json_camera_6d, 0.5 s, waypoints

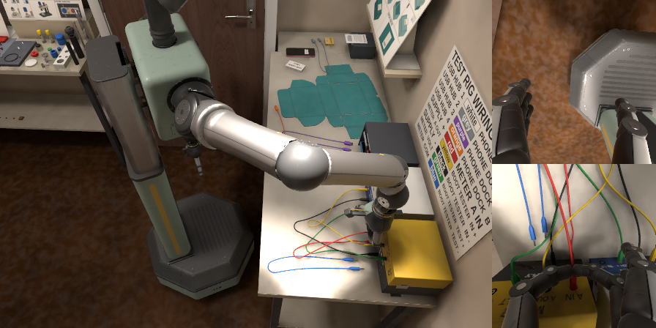R 375 206 1078, 4 56 82, 1 -83 56, 0, tips 0 -10 129, 23 78 145, 0 5 131, -23 82 143. L -253 -6 1819, 2 62 79, 36 73 -58, 126, tips 0 76 145, 23 -74 147, 0 -74 147, -23 -74 147. Base. Camera 1891, -2 -62 -79
{"right": {"position": [0.375, 0.206, 1.078], "rotation": [-0.999, 0.017, 0.037, 0.007, -0.825, 0.565], "gripper": 0.000, "thumb": [0.000, -0.010, 0.129], "index": [0.023, 0.078, 0.145], "middle": [0.000, 0.005, 0.131], "ring": [-0.023, 0.082, 0.143]}, "left": {"position": [-0.253, -0.006, 1.819], "rotation": [0.932, -0.298, 0.208, 0.363, 0.730, -0.579], "gripper": 0.126, "thumb": [0.000, 0.076, 0.145], "index": [0.023, -0.074, 0.147], "middle": [0.000, -0.074, 0.147], "ring": [-0.023, -0.074, 0.147]}, "base": [0.000, 0.000, 0.000]}

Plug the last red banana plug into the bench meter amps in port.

{"right": {"position": [0.375, 0.205, 1.077], "rotation": [-0.999, 0.021, 0.040, 0.006, -0.826, 0.564], "gripper": 0.015, "thumb": [0.000, -0.017, 0.129], "index": [0.023, 0.102, 0.129], "middle": [0.000, 0.015, 0.131], "ring": [-0.023, 0.103, 0.129]}, "left": {"position": [-0.253, -0.006, 1.819], "rotation": [0.932, -0.297, 0.209, 0.363, 0.730, -0.579], "gripper": 0.126, "thumb": [0.000, 0.076, 0.145], "index": [0.023, -0.074, 0.147], "middle": [0.000, -0.074, 0.147], "ring": [-0.023, -0.074, 0.147]}, "base": [0.000, 0.000, 0.000]}
